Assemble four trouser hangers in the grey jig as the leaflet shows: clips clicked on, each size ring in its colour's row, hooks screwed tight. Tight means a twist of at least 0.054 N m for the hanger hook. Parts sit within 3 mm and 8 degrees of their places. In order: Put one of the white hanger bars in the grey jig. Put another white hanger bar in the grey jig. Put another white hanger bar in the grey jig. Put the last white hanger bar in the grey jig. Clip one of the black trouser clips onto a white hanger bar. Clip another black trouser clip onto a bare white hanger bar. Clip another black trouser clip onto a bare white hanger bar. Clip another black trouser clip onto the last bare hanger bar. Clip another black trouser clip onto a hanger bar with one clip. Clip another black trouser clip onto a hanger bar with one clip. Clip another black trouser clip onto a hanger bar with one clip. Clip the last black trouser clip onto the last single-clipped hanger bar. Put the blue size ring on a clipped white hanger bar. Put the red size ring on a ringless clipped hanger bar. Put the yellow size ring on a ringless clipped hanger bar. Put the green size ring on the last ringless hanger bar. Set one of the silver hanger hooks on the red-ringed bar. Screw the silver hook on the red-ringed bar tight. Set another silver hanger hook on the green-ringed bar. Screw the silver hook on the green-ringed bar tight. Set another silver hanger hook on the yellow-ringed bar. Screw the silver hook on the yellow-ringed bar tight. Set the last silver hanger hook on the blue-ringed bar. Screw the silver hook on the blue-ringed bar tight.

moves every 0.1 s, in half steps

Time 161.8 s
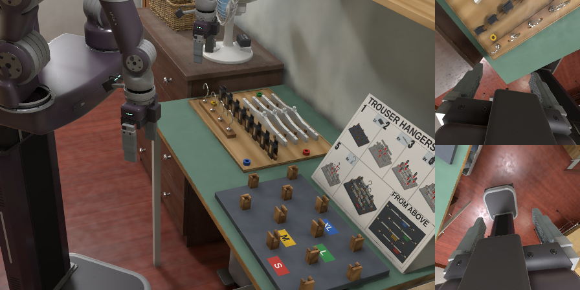C533 R465676517500600500465500406094e432556522 L499681672500600499465499406094e468566647

R498498498 L498498498
R494496490500504500500
R489494478500510500500
R478490461500518500500
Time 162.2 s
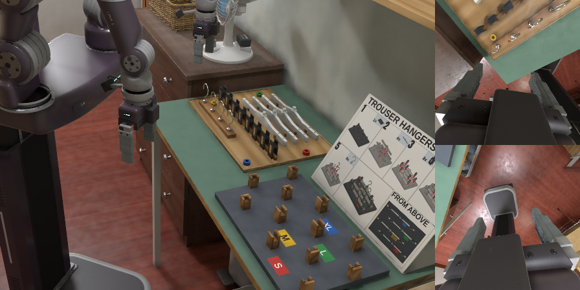C533 R464675514500600500460500408094e431556521 L499681672500600499465499406094e468566647

R470486443500526500500
R465482431500532500500
R463482429500534500500
R463482429500534500500
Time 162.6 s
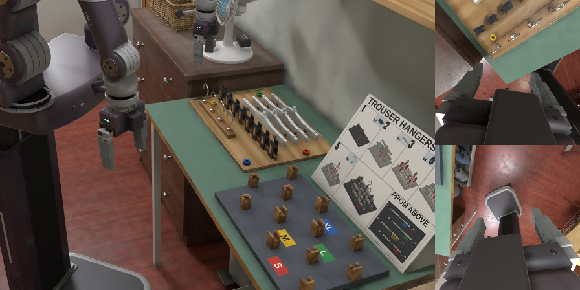C533 R456672500501600501440501420094e425553515 L499681671500600499465499406094e468566647

R465482429498534500500
R465486431498532502500
R467492435498530502500
R474500449498522502500
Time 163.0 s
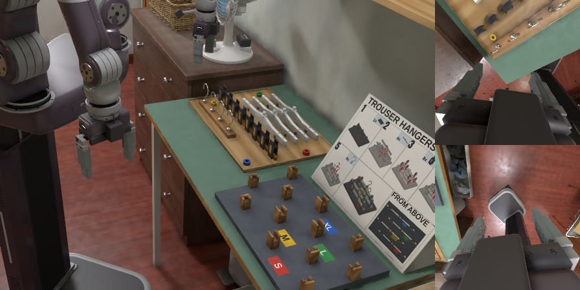C533 R450669487501600501425501434094e420552510 L499681671500600499465499406094e468566647

R483510469498514502500
R491512484
hold
hold
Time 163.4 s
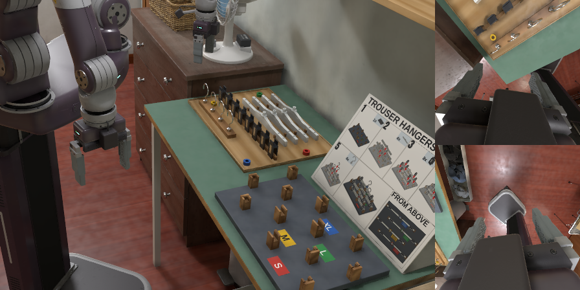C533 R448671483500600500421500439094e421553507 L499681671500600499465499406094e468566647

R498500500
hold
B501500500
B507499498
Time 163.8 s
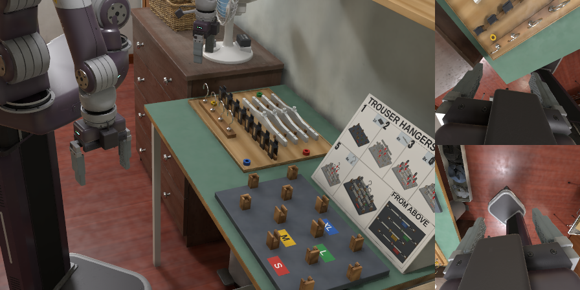C533 R448671483500600500421500438094e421554507 L500681671500600499465499406094e468566647

B518496495
B531493491
B542491488
B551490486
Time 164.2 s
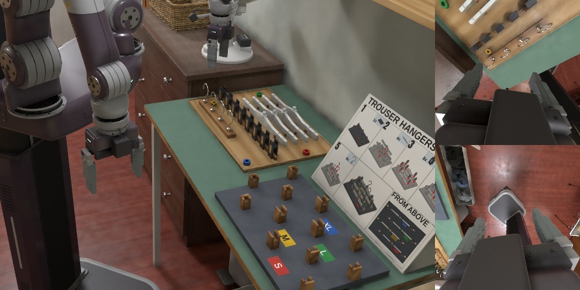C533 R458671474500600500419500441094e430554500 L514681661500600499463499407094e480566639

B558488484
B562487483
B563486482
B562487482
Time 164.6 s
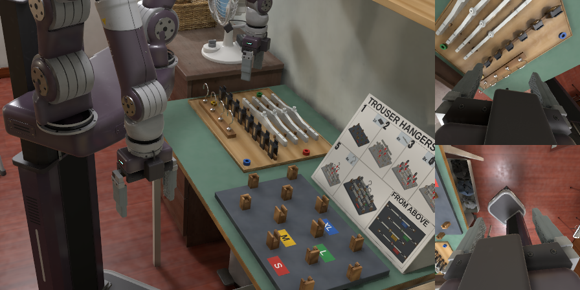C533 R475671456500600500416500445094e448554484 L542681640500600499458499409094e505566620

B558488483
B552489486
B543491488
B532493491
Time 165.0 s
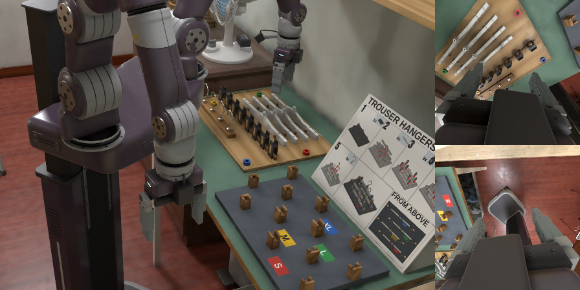C533 R489671441500600500414500448094e463553470 L562681622499600500454499411094e526566603

B520496494
hold
hold
B500500500
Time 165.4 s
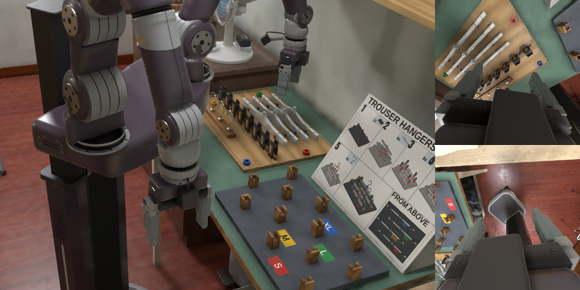C533 R490671439500600500414500449094e466553467 L565681619500600499454499411094e531566599

R500504500 L500504500
R503522495e504520497 L503518495e504520499
R501538496e500536500 L503536495e500536500
R498546498e500546500 L500546498e500546500
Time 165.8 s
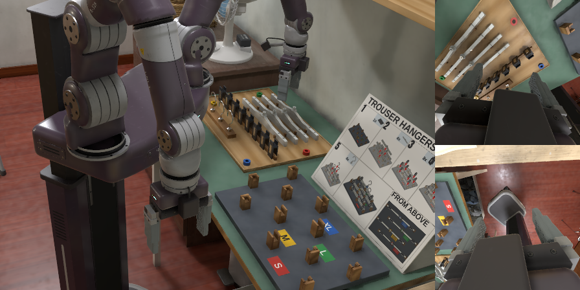C533 R491677439500600500414500449094e467558466 L566687619500600499454499411094e532570599

R496546501e504546497 L496546501e502546500
R496542503e502544498 L496542501e500542500
R498530500e495536507 L498528500e495534497
R498514498e493520507 L498512498e495518497
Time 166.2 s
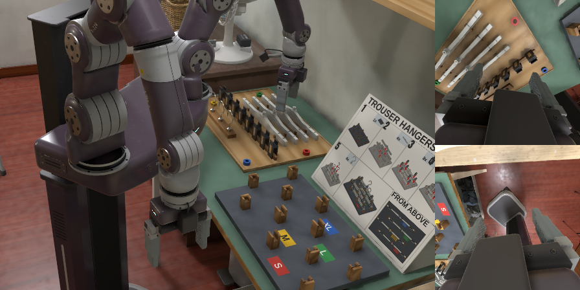C533 R490685439500600500414500449094e466567466 L565695619500600499454499411094e532579599

hold
L498498500
hold
R500500500
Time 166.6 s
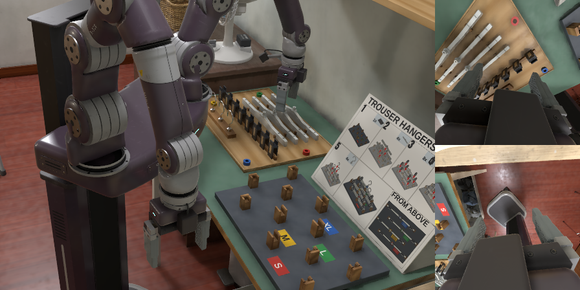C533 R490685439500600500414500449094e466567466 L565695619500600499454499411094e531580599

E502501
E519507
E548519
E580531
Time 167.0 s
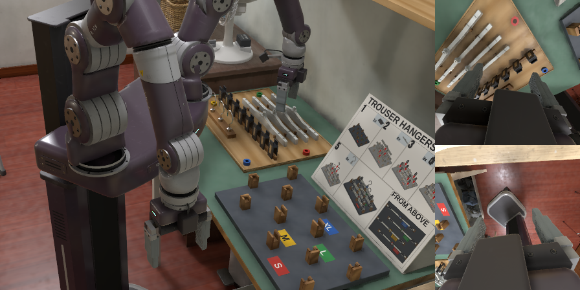C533 R490685439500600500414500449094e466567466 L565695619500600499454499411094e531580599

E602540
E606542
E590535
E558523
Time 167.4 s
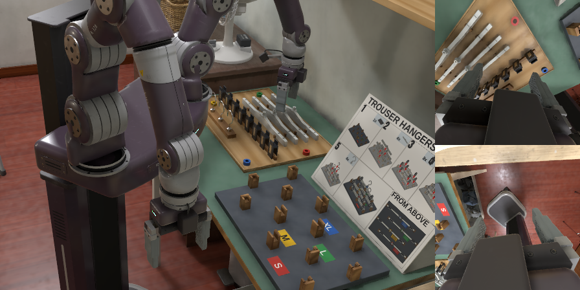C533 R490685439500600500414500449094e466567466 L565695619500600499454499411094e531580599

hold
hold
hold
hold
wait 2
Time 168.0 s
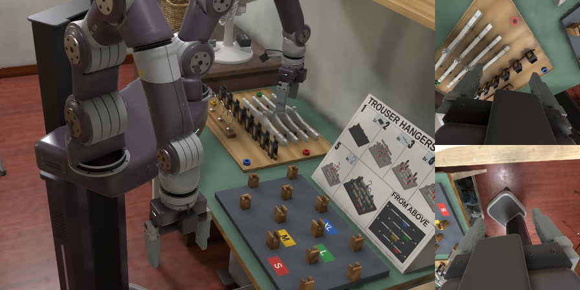C533 R490685439500600500414500449094e466567466 L565695619500600499454499411094e531580599

L496502509500506500494
L491506520500516500480
L487512534500524500500
L485514544500532500486
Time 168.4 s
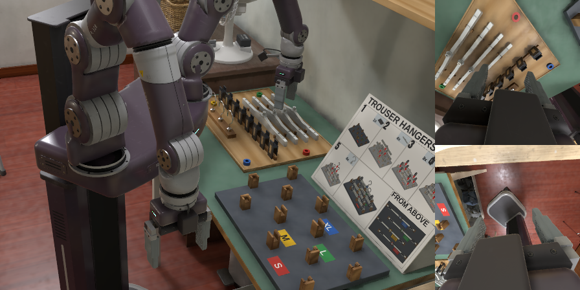C533 R490685439500600500414500449094e466567466 L564696623500600499445499417074e531581602

L482516549500534500500
L482518549503536499486
L482520549503536499500
L482522549502536501486
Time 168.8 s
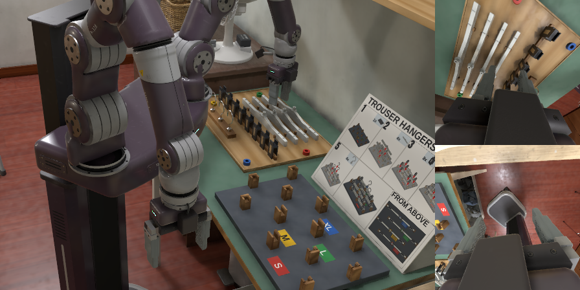C533 R490685439500600500414500449094e466567466 L561701634500600499425499434046e531585609

L482532549500534500500
L483544547501534498491
L486562540503530499500
L488572532502524501500
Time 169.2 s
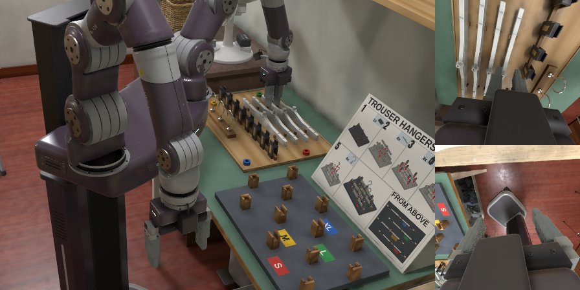C533 R490685439500600500414500449094e466567466 L558708643500600499412500452023e532594618

L492560518502514501500
L495538506
L498516499
L499504497
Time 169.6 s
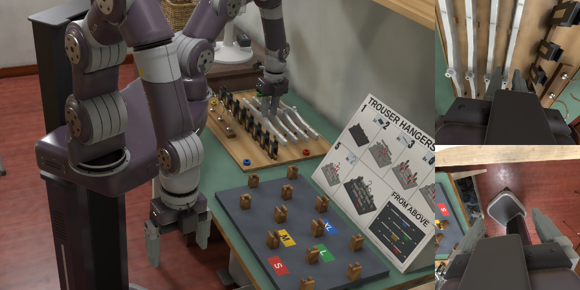C533 R490685439500600500414500449094e466567466 L557720647499600499408499460023e534601622

L499498497501500498500
hold
hold
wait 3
L499496497
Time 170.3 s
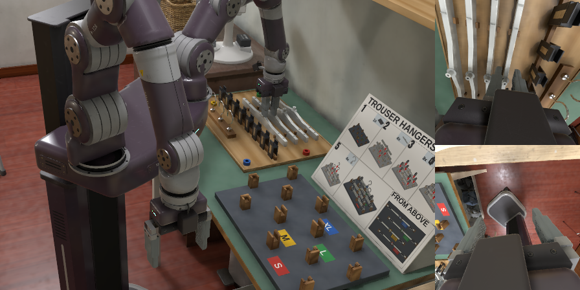C533 R490685439500600500414500449094e466567466 L557720646500600500408500460023e534601622

hold
hold
L496498498
hold
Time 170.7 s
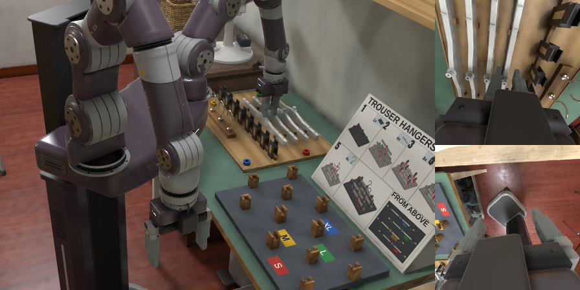C533 R490685439500600500414500449094e466567466 L557720646500600500408500460023e534601622

L497506501
L497520501
L497532501
L500536500
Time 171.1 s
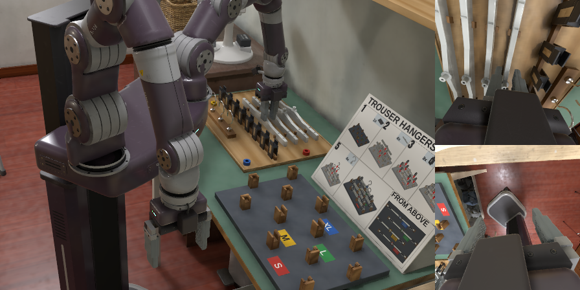C533 R490685439500600500414500449094e466567466 L556725647500600499408500460023e534605623

L500534500
L498528499
L496520498
L498508499
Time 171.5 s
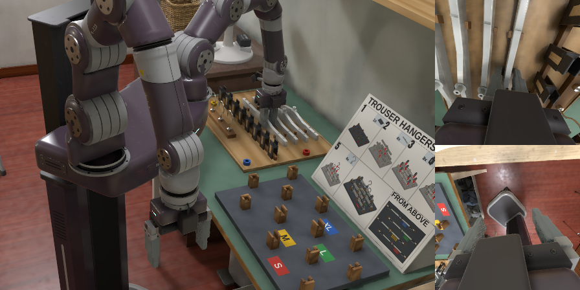C533 R490685439500600500414500449094e466567466 L557731647500600500408500460023e536610625

hold
hold
L499498497500500500477
hold
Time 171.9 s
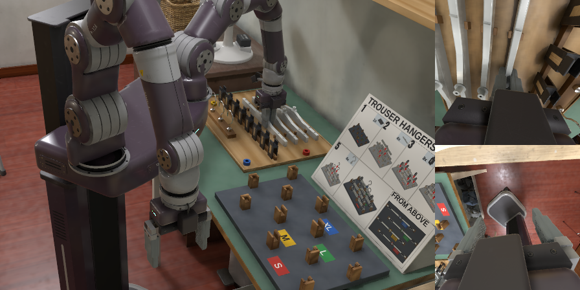C533 R490685439500600500414500449094e466567466 L557731647500600500408500460010e536610625

hold
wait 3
L498480499
L498460495
L504440471
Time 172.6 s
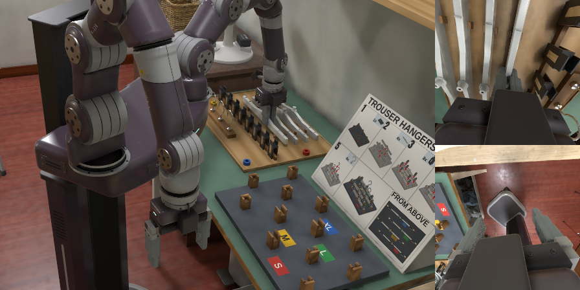C533 R490685440500600500414500449094e466567466 L557727647500600500408500460010e535607624

L511432441
L517442418
L521462404
L525476397
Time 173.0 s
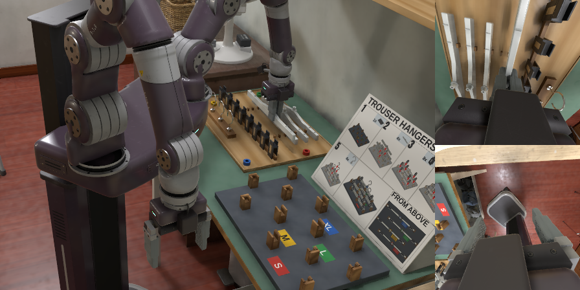C533 R490685439500600500414500449094e466567466 L560716631500600501408500460010e537595612

L524484394
L524488393
L524490393498502499500
L523490392
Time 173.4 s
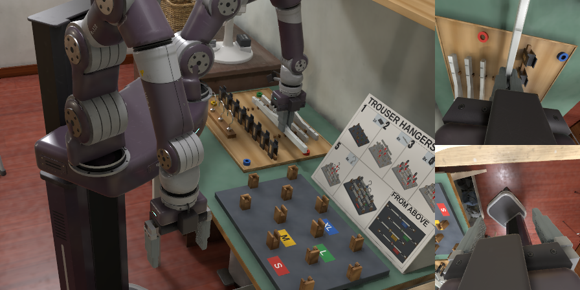C533 R490685439500600500414500449094e466567466 L565713609500600501408500461010e541591598

L523490392
L524490393
L524490394
L524490394
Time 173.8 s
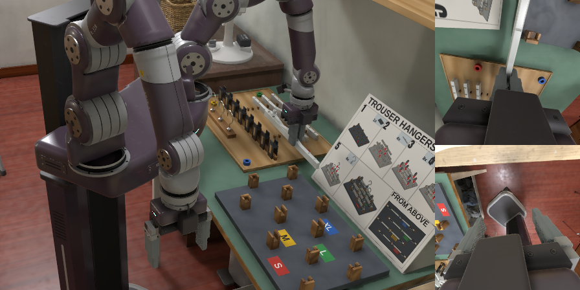C533 R490685439500600500414500449094e466567466 L570711586499600501408500461010e545589582

L524490393
L523490392
L523490392
L522490394
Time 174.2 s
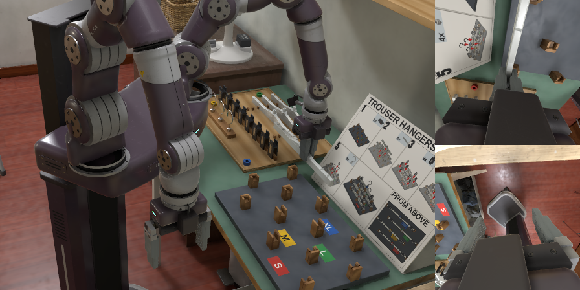C533 R490685439500600500414500449094e466567466 L575710564499600501408500461010e546589567

L524490394
L524490394
L524490394498502499500
L522494398
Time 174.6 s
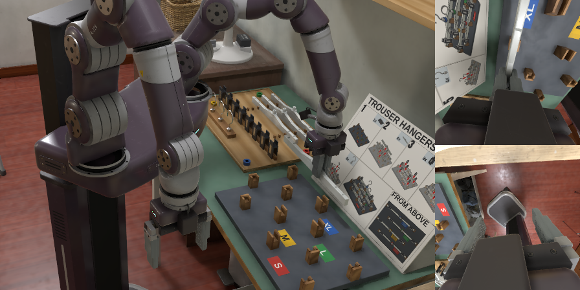C533 R490685439500600500414500449094e466567466 L579708544499600501408500461010e546591554

L521500406
L514510434
L508516462
hold
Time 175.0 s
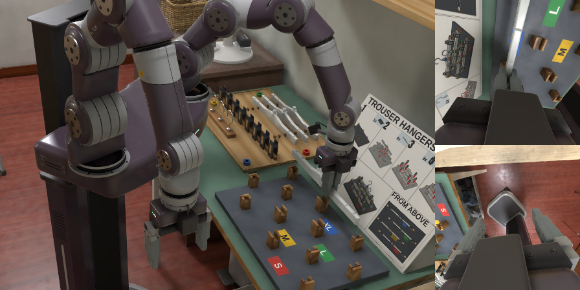C533 R490685439500600500414500449094e466567466 L583710527500600501408500462010e547596545

L499502497
L500498500499500497500
hold
hold
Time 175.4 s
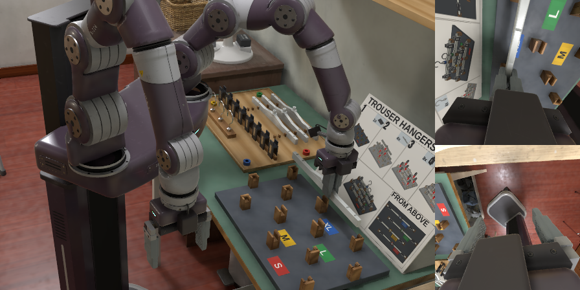C533 R490685439500600500414500449094e466567466 L583710526501600500408501462010e547596545

hold
hold
L498500504
L498500505
hold
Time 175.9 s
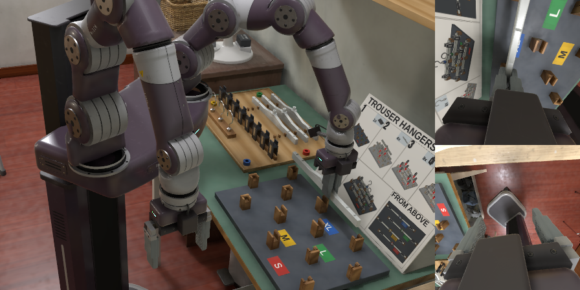C533 R490685439500600500414500449094e466567466 L583710527501600500408501462010e547596545

hold
hold
L504512500500498500500
L509526500
L506526501500498500500
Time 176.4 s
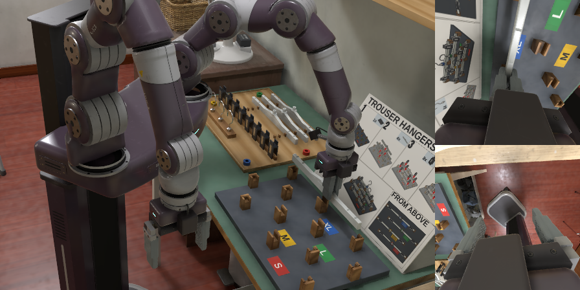C533 R490685439500600500414500449094e466567466 L584713527500600500408500461010e548599545

L502516501
L499512502
L499510502
L499512502
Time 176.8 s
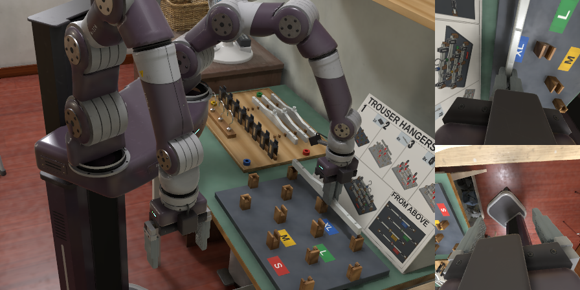C533 R490685439500600500414500449094e466567466 L585717527500600500408500461010e550601544

L497514501
L497514501
L500512500
L500510500
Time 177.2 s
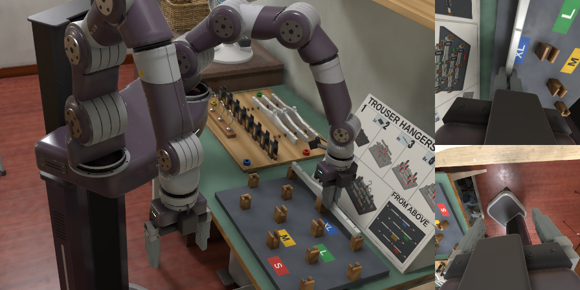C533 R490685439500600500414500449094e466567466 L585720527500600501408500461010e551604543

L497508501
hold
hold
hold
